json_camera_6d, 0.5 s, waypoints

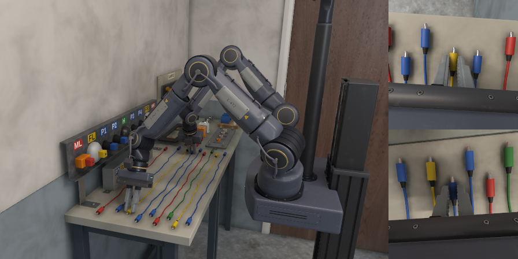R -10 106 1622, 8 77 63, 96 10 -25, 12. L -209 256 1085, -14 98 -12, -96 -11 27, 12. Base. Camera 571, 3 -96 -28
{"right": {"position": [-0.010, 0.106, 1.622], "rotation": [0.256, -0.629, 0.734, 0.963, 0.102, -0.249], "gripper": 0.012}, "left": {"position": [-0.209, 0.256, 1.085], "rotation": [-0.252, -0.156, -0.955, -0.957, -0.108, 0.270], "gripper": 0.012}, "base": [0.000, 0.000, 0.000]}

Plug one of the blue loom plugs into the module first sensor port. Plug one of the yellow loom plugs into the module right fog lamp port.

{"right": {"position": [-0.033, 0.048, 1.579], "rotation": [-0.237, -0.642, 0.729, 0.962, -0.052, 0.268], "gripper": 0.000}, "left": {"position": [-0.209, 0.256, 1.086], "rotation": [-0.252, -0.155, -0.955, -0.957, -0.108, 0.270], "gripper": 0.000}, "base": [0.000, 0.000, 0.000]}
